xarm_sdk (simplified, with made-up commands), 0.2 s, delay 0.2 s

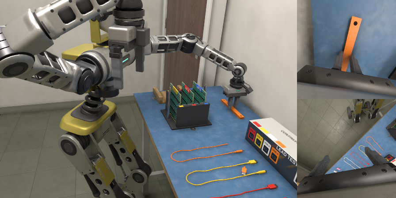R 292 -316 404, 0 0 -100, 0 100 0, 110. L 548 386 14, 1 0 -100, -83 -55 0, 21. Base. Camera 532 -815 617, -32 83 -45, 93 37 2
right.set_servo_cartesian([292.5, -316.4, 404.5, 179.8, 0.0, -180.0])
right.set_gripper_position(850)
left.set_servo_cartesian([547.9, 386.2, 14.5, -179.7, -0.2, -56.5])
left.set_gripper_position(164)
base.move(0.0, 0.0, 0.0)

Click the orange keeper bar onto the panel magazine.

left.set_servo_cartesian([547.8, 386.0, 27.9, -179.8, -0.2, -56.5])
left.set_gripper_position(84)
base.move(-0.3, 0.0, 0.0)
